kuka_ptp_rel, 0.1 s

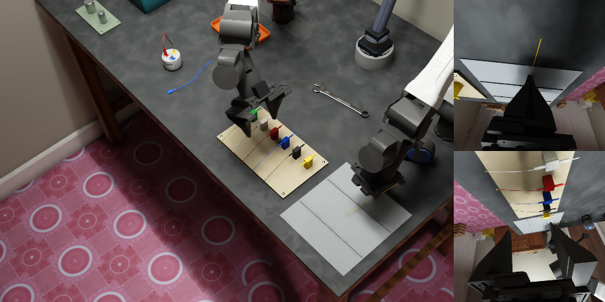R joints 36 41 53 64 62 -48, 441 35 916, 0 58 -82, -100 1 0, 75. L joints -3 -5 134 30 86 -9, 333 310 817, 36 -4 -93, 12 99 0, 1. Camera 947 675 1933, -32 -50 -81, -77 63 -9

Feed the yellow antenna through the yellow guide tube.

L: PTP_REL {A1 0.30, A2 -0.28, A3 -1.90, A4 2.25, A5 -0.01, A6 0.33}
L: GRIP(0.3)
